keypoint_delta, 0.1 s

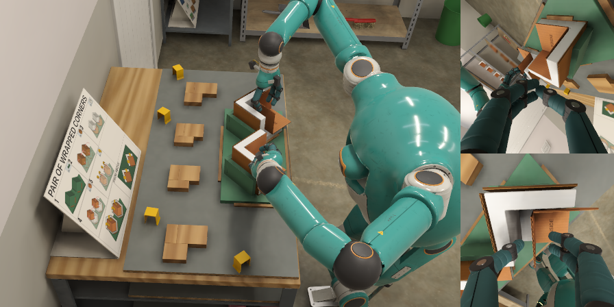R 158 1072 1289, 2 100 3, 72 -3 70, 39, tips 0 -30 146, 12 26 147, -12 26 147. L 132 1018 1003, -1 49 87, -77 55 -32, 0, tips 0 6 145, 12 -5 146, -12 -5 146. Base. Camera 1228, 3 71 70, 100 -4 0

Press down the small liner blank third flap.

R499485504482501482516499518t500489500i500514500m500514500 L521488564479523480484534480t500472481i500523487m500523487 B500500500
